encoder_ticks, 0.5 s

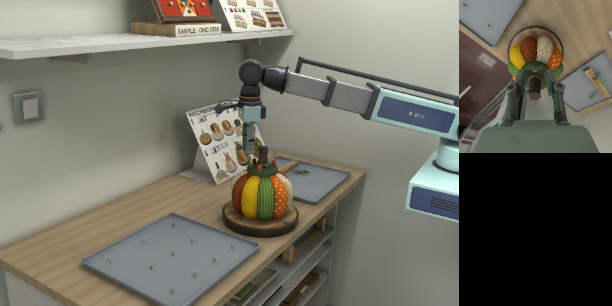R joints -33 102 104 104 0 -102 -13, 599 351 248, 0 0 -100, 72 -69 0, 38. Torso joints 666. Base. Camera -81 1462 661, 53 -79 -32, -82 -56 2
1678,3210,104,104,2051,884,1894,38,666,0,0,2048

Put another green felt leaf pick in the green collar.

1777,3220,97,97,2049,869,1937,44,666,0,0,2048
